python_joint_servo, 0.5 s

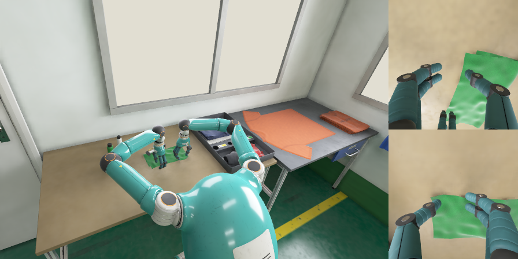R joints 127 52 -77 96 100 -91 -21, 525 -59 841, 0 1 -100, -6 100 1, 46, tips 0 -32 145, 12 31 147, -12 31 146. L joints 123 60 -73 103 -80 94 82, 508 107 848, 0 1 -100, 98 18 0, 43, tips 0 31 146, 12 -29 147, -12 -30 147. Torso joints 301. Base. Camera -370 435 1727, 70 -45 -55, -49 -87 8
right.servo_j([2.210, 0.904, -1.349, 1.668, 1.754, -1.586, -0.368])
right.gripper.move(0.046)
right.move_thumb(0.000, -0.032, 0.145)
right.move_index(0.012, 0.031, 0.147)
right.move_middle(-0.012, 0.031, 0.146)
left.servo_j([2.150, 1.044, -1.272, 1.802, -1.391, 1.641, 1.430])
left.gripper.move(0.043)
left.move_thumb(0.000, 0.031, 0.146)
left.move_index(0.012, -0.029, 0.147)
left.move_middle(-0.012, -0.030, 0.147)
torso.move(0.301)
base.move(0.000, 0.000, 0.000)

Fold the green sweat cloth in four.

right.servo_j([2.170, 0.918, -1.358, 1.712, 1.724, -1.556, -0.351])
right.move_index(0.012, 0.030, 0.147)
right.move_middle(-0.012, 0.030, 0.147)
left.servo_j([2.103, 1.035, -1.290, 1.822, -1.438, 1.596, 1.442])
left.gripper.move(0.044)
left.move_middle(-0.012, -0.029, 0.147)
